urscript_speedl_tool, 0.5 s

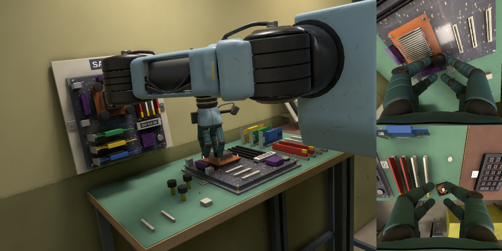R 405 224 1026, 0 100 0, 82 0 57, 16, tips 19 -16 131, 19 16 131, -19 16 131, -19 -17 131. L 37 276 845, 0 100 0, 20 0 -98, 28, tips 18 22 131, 19 -22 131, -19 -11 128, -19 11 128. Base. Camera 350, -2 22 98, 99 11 0

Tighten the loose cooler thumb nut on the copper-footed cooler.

speedl(in_tool([0.000, 0.000, 0.000, 0.00, 0.00, 0.00]), a=5) # right
rq_move(218) # right
set_thumb([0.000, 0.000, 0.000]) # right
set_index([0.000, 0.000, 0.000]) # right
set_middle([0.000, 0.000, 0.000]) # right
set_ring([0.000, 0.000, 0.000]) # right
speedl(in_tool([0.020, 0.033, 0.001, 0.01, 0.00, -2.25]), a=5) # left
rq_move(186) # left
set_thumb([0.000, -0.003, 0.000]) # left
set_index([0.000, 0.004, 0.000]) # left
set_middle([0.000, -0.007, 0.002]) # left
set_ring([0.000, 0.010, 0.003]) # left
set_base([0.000, 0.000, 0.000])
